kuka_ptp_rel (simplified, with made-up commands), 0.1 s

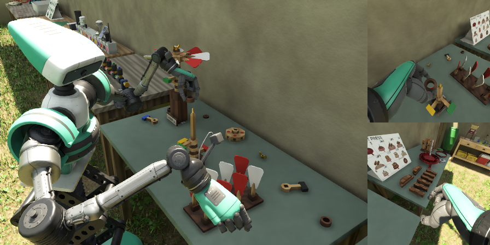R joints 69 68 -40 97 -128 80 -103, 608 -416 1045, 32 26 -91, 64 -77 0, 32, tips 15 14 124, 16 79 126, 6 43 74, -10 40 66, -21 39 60. L joints 38 46 6 127 60 -99 56, 481 252 1073, 13 -48 -87, -96 -27 1, 21, tips 15 -21 124, 16 -68 125, 7 -45 62, -10 -42 56, -22 -42 51. Torso joints 221. Base. Camera 518 -984 1629, -5 88 -48, 100 4 -3

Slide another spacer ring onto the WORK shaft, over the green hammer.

R: PTP_REL {A1 0.01, A2 0.02, A3 0.01, A4 0.08, A5 -0.01, A6 0.05, A7 0.04}
R: GRIP(32.2)
L: PTP_REL {A1 0.38, A2 -0.54, A3 -1.82, A4 0.25, A5 -1.23, A6 0.52, A7 0.93}
L: GRIP(5.5)
